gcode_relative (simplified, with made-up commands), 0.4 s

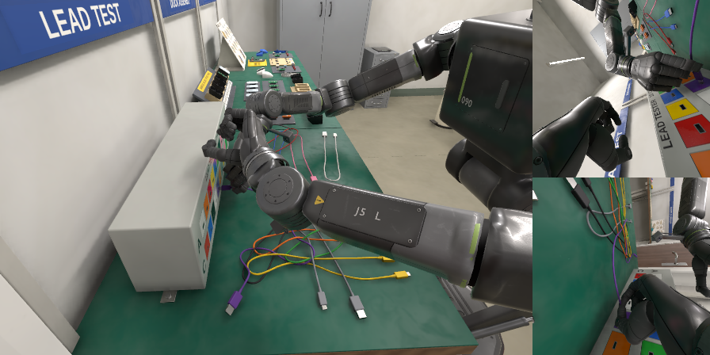R 642 19 33, 63 15 -76, -23 97 0, 0, tips 17 43 106, 19 53 108, 7 46 62, -10 44 55, -22 42 50. L 657 89 208, 89 -45 1, 44 87 -22, 9, tips 18 -30 107, 18 -64 108, 6 -44 74, -10 -41 66, -21 -39 59. Base. Camera 567 560 431, -2 -83 -56, -100 3 -2

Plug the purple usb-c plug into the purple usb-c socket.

T1 G91 G1 X2.3 Y-0.8 Z0.3
T1 M100 (thumb) -1.0 -2.9 3.0
T1 M100 (index) -1.1 3.0 3.8
T1 M100 (middle) 0.0 0.0 1.5
T1 M100 (ring) 0.4 -0.6 0.6
T1 M100 (little) -0.4 -1.0 1.0
T2 G91 G1 X-0.4 Y0.0 Z0.3 A0.0 B0.0 C0.0 S9.3
M100 (base) -0.3 0.0 0.0
